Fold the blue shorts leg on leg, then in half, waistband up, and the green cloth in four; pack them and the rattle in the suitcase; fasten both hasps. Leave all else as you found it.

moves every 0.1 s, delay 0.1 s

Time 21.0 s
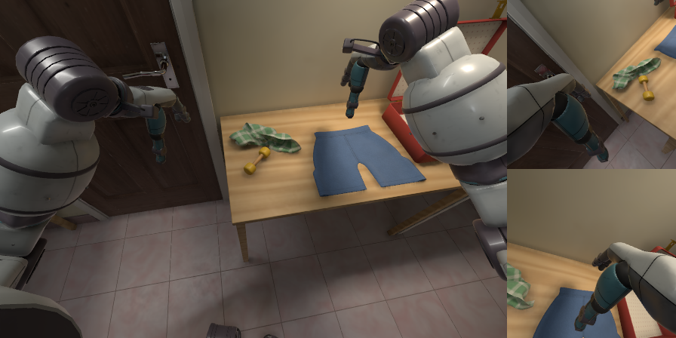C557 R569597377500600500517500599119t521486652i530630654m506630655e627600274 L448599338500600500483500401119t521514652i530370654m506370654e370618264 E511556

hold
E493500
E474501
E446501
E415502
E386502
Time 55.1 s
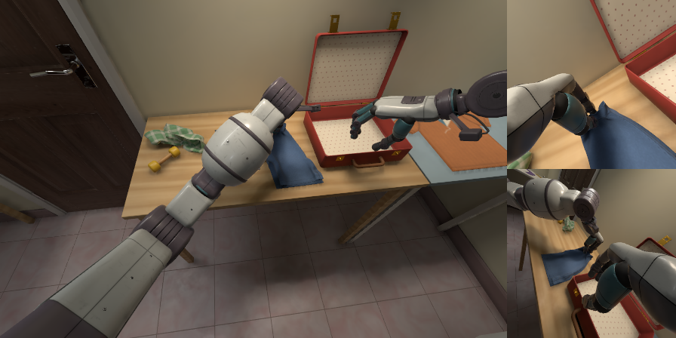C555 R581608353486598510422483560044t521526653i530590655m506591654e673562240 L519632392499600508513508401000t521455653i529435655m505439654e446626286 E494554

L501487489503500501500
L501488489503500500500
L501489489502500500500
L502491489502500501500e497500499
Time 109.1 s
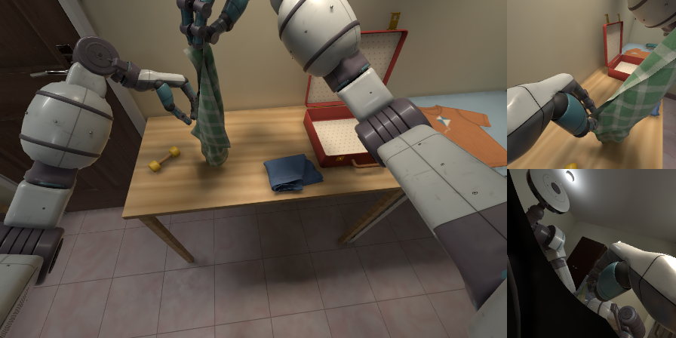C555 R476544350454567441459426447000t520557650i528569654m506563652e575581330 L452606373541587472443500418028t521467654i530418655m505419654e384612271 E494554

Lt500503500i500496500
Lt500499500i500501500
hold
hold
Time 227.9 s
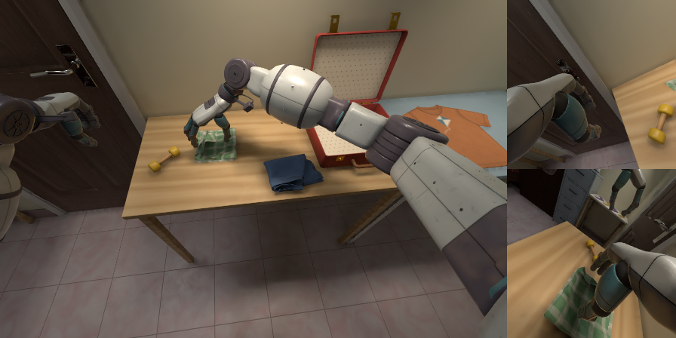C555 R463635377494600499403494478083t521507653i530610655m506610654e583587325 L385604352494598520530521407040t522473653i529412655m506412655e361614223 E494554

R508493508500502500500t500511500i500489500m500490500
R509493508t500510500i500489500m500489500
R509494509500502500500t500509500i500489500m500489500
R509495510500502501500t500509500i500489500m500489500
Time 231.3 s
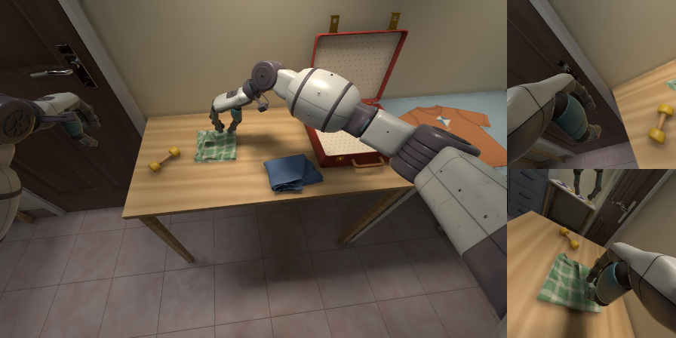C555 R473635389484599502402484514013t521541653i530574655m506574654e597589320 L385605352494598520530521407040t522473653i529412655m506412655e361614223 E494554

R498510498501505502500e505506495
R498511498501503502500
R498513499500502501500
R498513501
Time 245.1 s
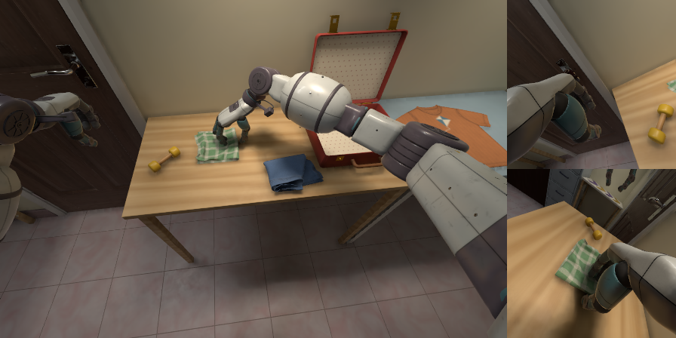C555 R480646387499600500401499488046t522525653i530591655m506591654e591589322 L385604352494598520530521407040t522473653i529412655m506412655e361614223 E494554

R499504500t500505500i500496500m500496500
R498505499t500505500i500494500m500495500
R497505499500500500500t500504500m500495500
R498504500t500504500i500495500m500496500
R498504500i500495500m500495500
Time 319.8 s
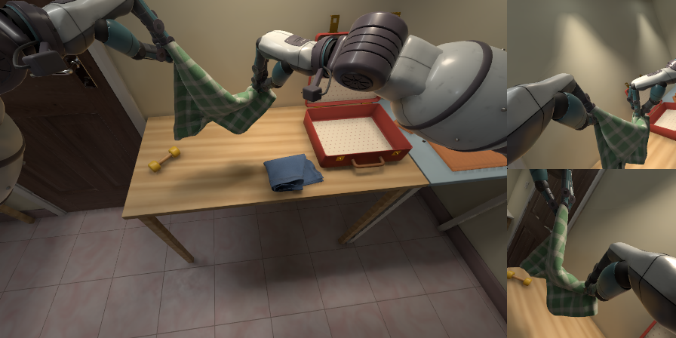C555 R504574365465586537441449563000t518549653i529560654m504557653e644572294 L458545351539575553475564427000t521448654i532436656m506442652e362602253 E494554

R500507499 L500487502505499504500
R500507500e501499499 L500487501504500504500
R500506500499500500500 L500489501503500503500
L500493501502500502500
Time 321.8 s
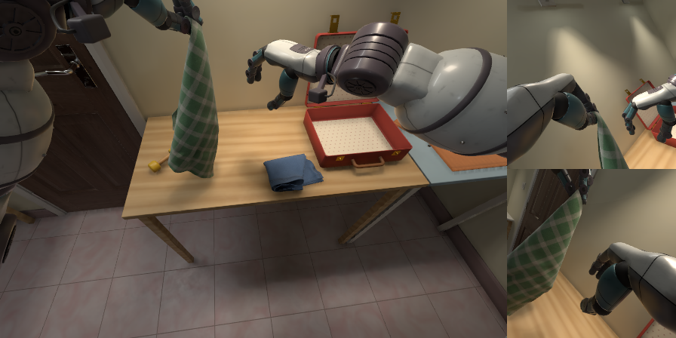C555 R507578364460587528444453568061t522517653i530599654m506598654e648571290 L472536354534574558472567431000t521448654i532435656m506442652e372597272 E494554

R512503500490500507500 L502500500
R511505500489500507500
R511506500488499508500
R509507500488499509500
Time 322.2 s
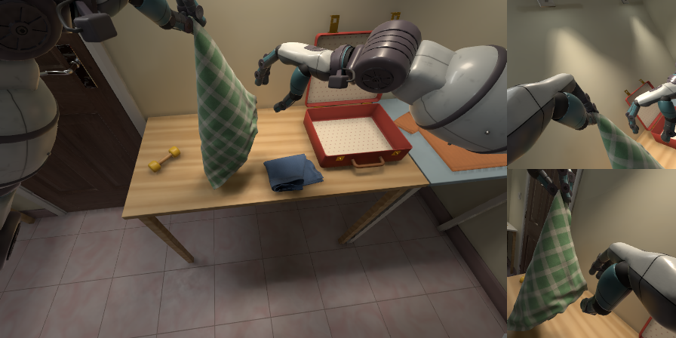C555 R512580364451586513448459575060t522517653i530599654m506598654e652568285 L472536354534574558472567431000t521448654i532435656m506442652e372597273 E494554

R507507499488501510500
R505508497489502511500
R505510497489504512500
R504511496489504513500
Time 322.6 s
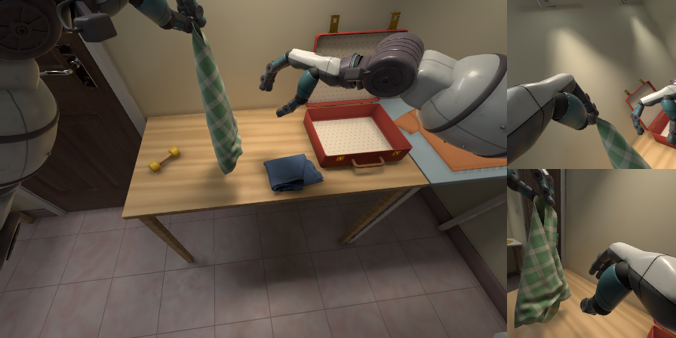C555 R514583362438579501457465583060t522518653i530599654m506598654e655569280 L472536354534574558472567431000t521448654i532436656m506442652e372597273 E494554

R504512495490504514500
R504513495490505513500
R503514494490505513500
R502514494490504513500
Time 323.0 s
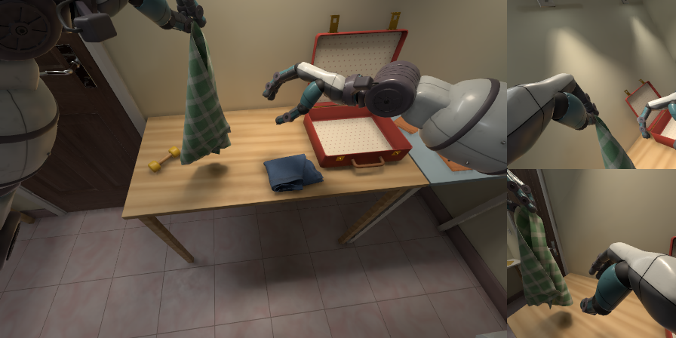C555 R515588360424565494469471591060t522518653i530599654m506598654e658572274 L472536354534574558472567431000t521448654i532435656m506442652e372597273 E494554

R503515494490504512500e505503488
R503514494491504512500
R502514494492504511500
R502515494492503510500
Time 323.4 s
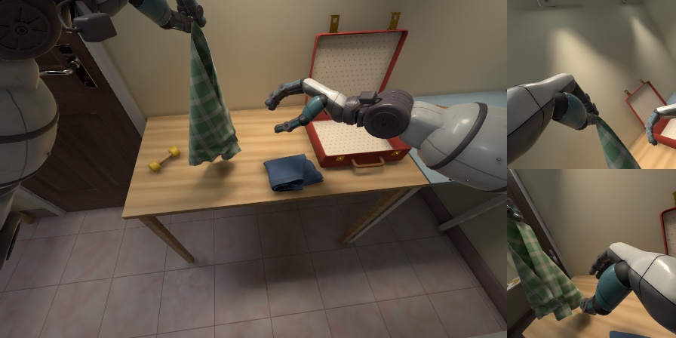C555 R516593357413549491478480596060t522518653i530599654m506598654e660574269 L472536354534574558472567431000t521448654i532435656m506442652e372597273 E494554

R502514494492503510500
R501513495493503509500
R501511495494502508500
R501510495495502507500
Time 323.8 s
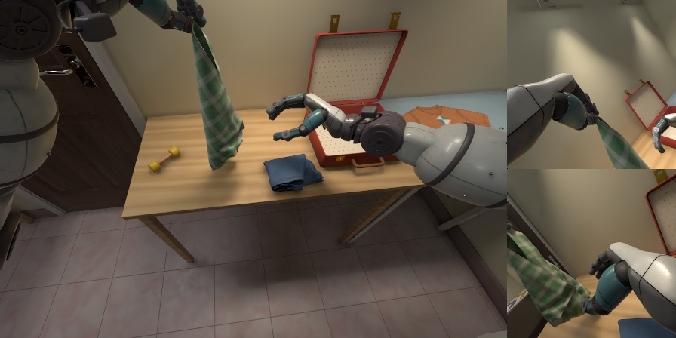C555 R516598355407536490484488598060t522518653i530599654m506598654e661576265 L472536354534574558472567431000t521448654i532435656m506442652e372597273 E494554

R501508496496502505500
R500505498497501503500
R500501500
hold
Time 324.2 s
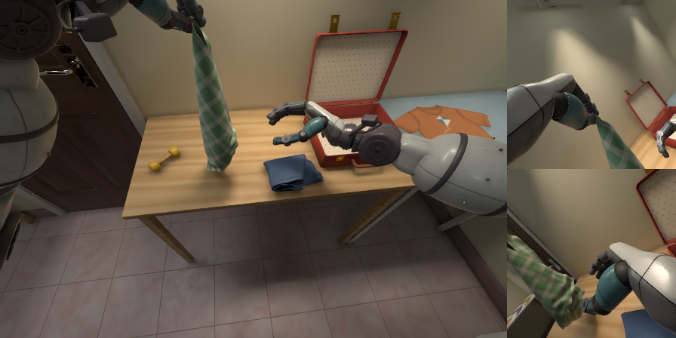C555 R516600354405531490487492599060t522518653i530599654m506598654e661577264 L472536354534574558472567431000t521448654i532435656m506442652e372597273 E494554

hold
hold
hold
hold
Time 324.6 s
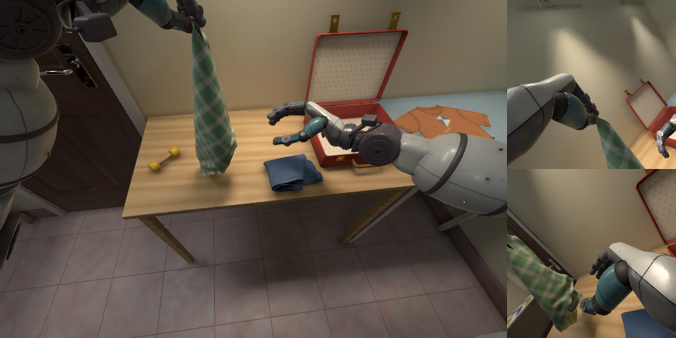C555 R516600354405531490487492599060t522518653i530599654m506598654e661577264 L472536354534574558472567431000t521448654i532435656m506442652e372597273 E494554

hold
hold
hold
hold
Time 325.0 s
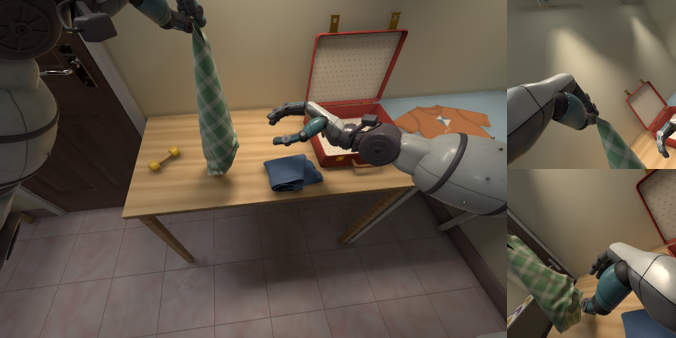C555 R516600354405531490487492599060t522518653i530599654m506598654e661577264 L472536354534574558472567431000t521448654i532435656m506442652e372597273 E494554

hold
hold
hold
hold
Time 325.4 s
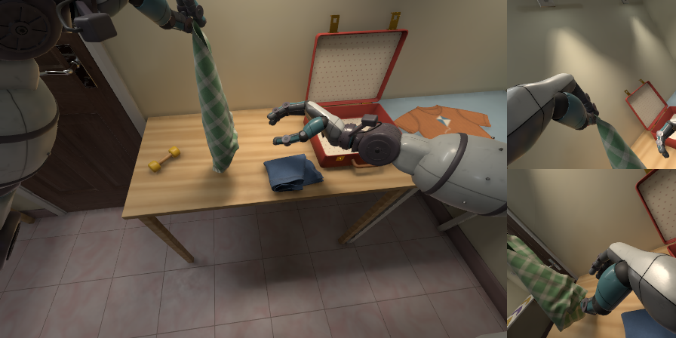C555 R516600354405531490487492599060t522518653i530599654m506598654e661577264 L472536354534574558472567431000t521448654i532435656m506442652e372597273 E494554

hold
hold
hold
hold
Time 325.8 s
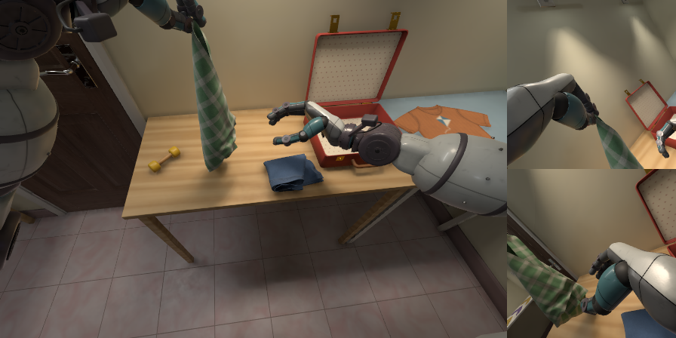C555 R516600354405531490487492599060t522518653i530599654m506598654e661577264 L472536354534574558472567431000t521448654i532435656m506442652e372597273 E494554

hold
hold
hold
hold
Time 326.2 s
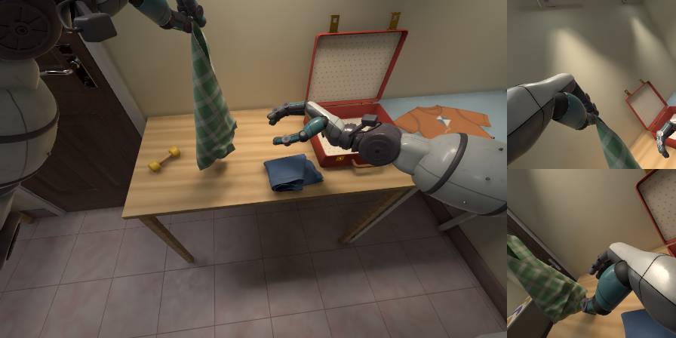C555 R516600354405531490487492599060t522518653i530599654m506598654e661577264 L472536354534574558472567431000t521448654i532435656m506442652e372597273 E494554

hold
hold
hold
hold
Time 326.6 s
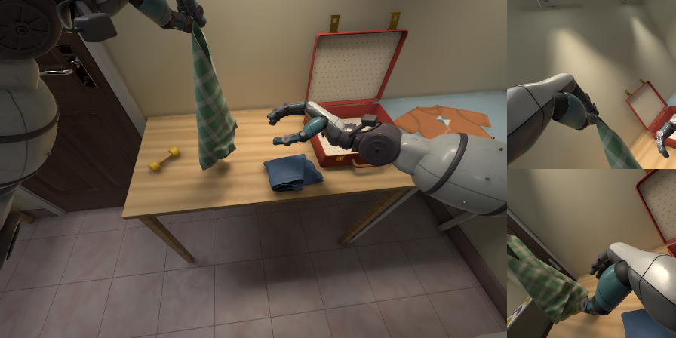C555 R516600354405531490487492599060t522518653i530599654m506598654e661577264 L472536354534574558472567431000t521448654i532435656m506442652e372597273 E494554

hold
hold
hold
hold
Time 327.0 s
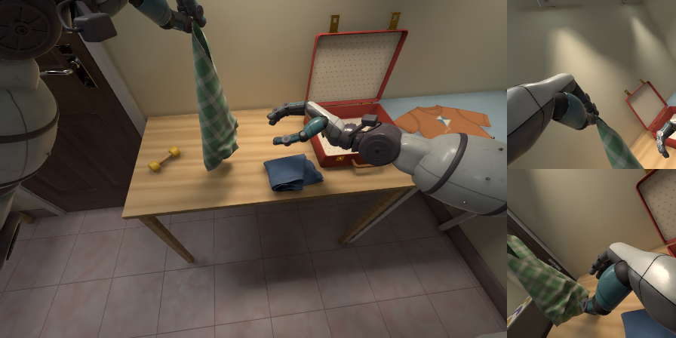C555 R516600354405531490487492599060t522518653i530599654m506598654e661577264 L472536354534574558472567431000t521448654i532435656m506442652e372597273 E494554

hold
hold
hold
hold
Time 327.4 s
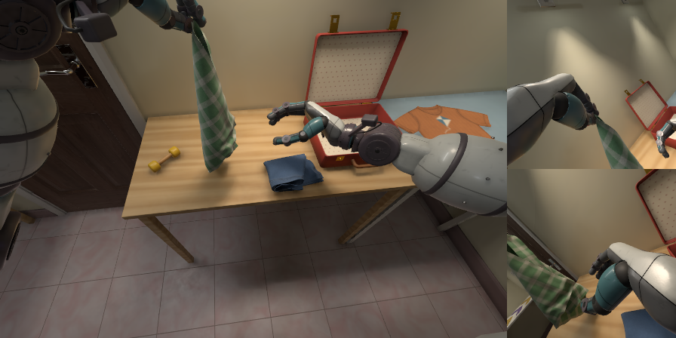C555 R516600354405531490487492599060t522518653i530599654m506598654e661577264 L472536354534574558472567431000t521448654i532435656m506442652e372597273 E494554

hold
hold
hold
hold
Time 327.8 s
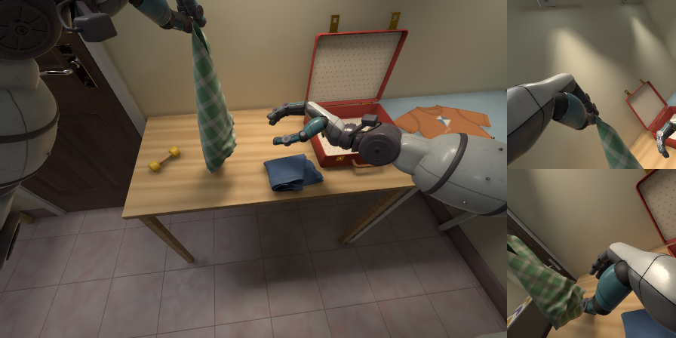C555 R516600354405531490487492599060t522518653i530599654m506598654e661577264 L472536354534574558472567431000t521448654i532435656m506442652e372597273 E494554

hold
hold
hold
hold
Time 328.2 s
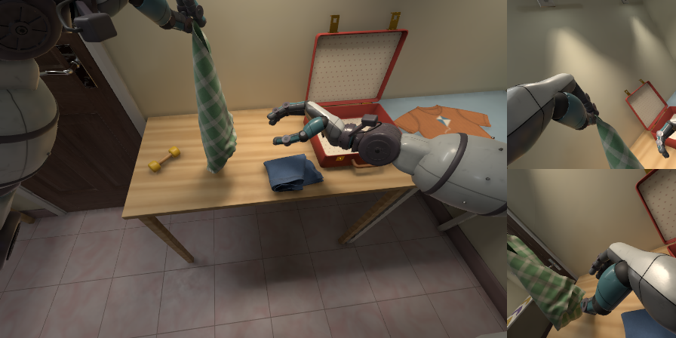C555 R516600354405531490487492599060t522518653i530599654m506598654e661577264 L472536354534574558472567431000t521448654i532435656m506442652e372597273 E494554

hold
hold
hold
hold
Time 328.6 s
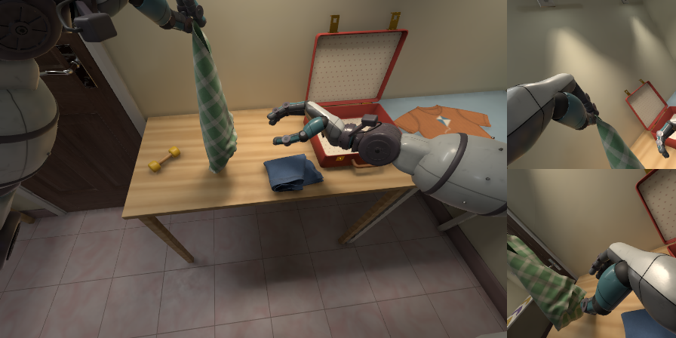C555 R516600354405531490487492599060t522518653i530599654m506598654e661577264 L472536354534574558472567431000t521448654i532435656m506442652e372597273 E494554

hold
hold
hold
hold
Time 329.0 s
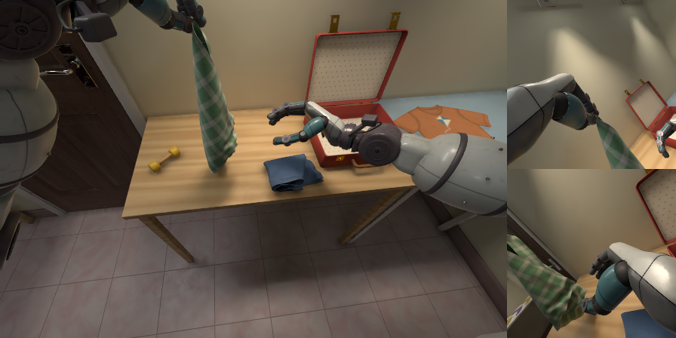C555 R516600354405531490487492599060t522518653i530599654m506598654e661577264 L472536354534574558472567431000t521448654i532435656m506442652e372597273 E494554

hold
hold
hold
hold
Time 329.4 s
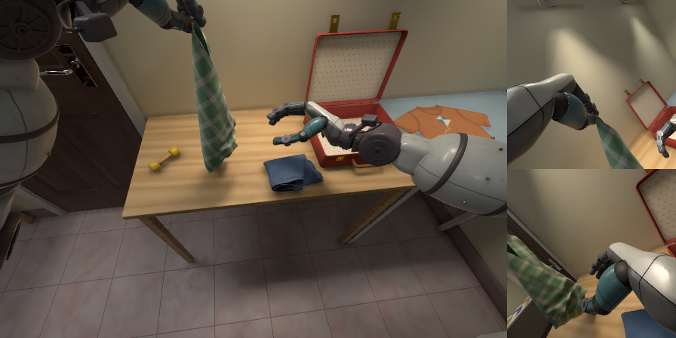C555 R516600354405531490487492599060t522518653i530599654m506598654e661577264 L472536354534574558472567431000t521448654i532435656m506442652e372597273 E494554

hold
hold
hold
hold
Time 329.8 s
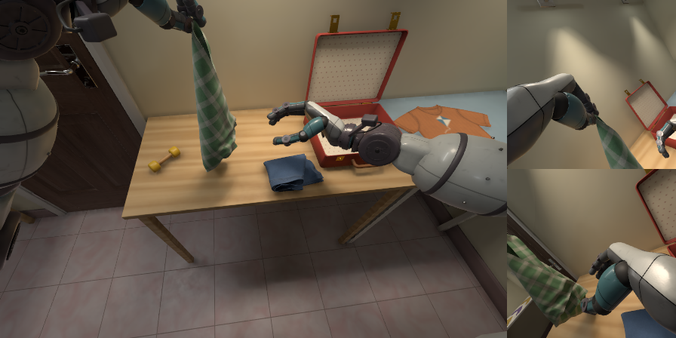C555 R516600354405531490487492599060t522518653i530599654m506598654e661577264 L472536354534574558472567431000t521448654i532435656m506442652e372597273 E494554

hold
hold
hold
hold
